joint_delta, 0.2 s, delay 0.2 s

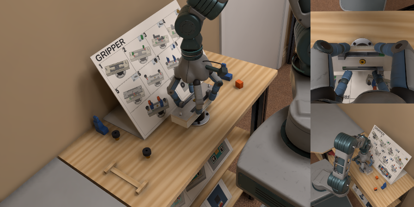R joints 57 -90 15 125 0 39 -20, 416 29 82, 1 0 -100, 61 79 0, 82, tips 0 -50 157, 51 0 157, 0 51 157, -51 0 157. Torso joints 586. Base. Camera -123 581 722, 62 -46 -64, -68 -72 -14

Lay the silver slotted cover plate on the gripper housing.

R498500502500502498501513t500492500i507500500m500508500r493500500 B500500500
